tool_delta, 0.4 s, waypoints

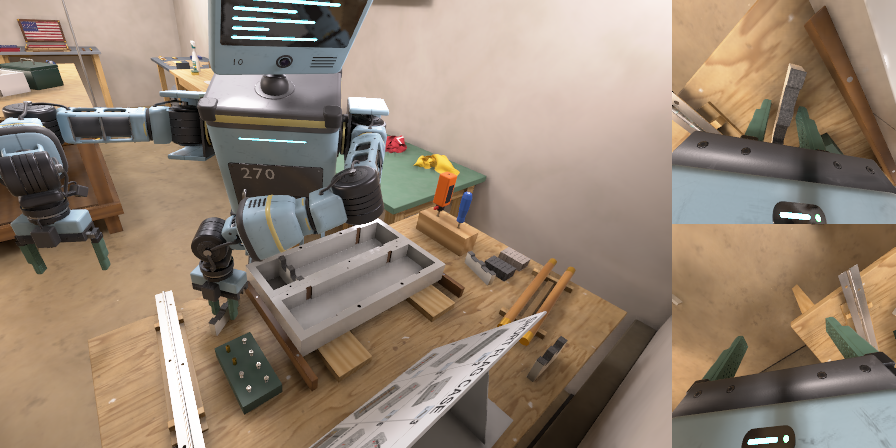R -523 485 542, 0 100 -1, 98 0 18, 110. L -226 616 553, 0 100 0, 97 0 -26, 36. Base. Camera 643, 3 54 84, 100 -6 0

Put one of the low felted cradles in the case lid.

R500500500499499500500 L500500500500500500465 B500500500
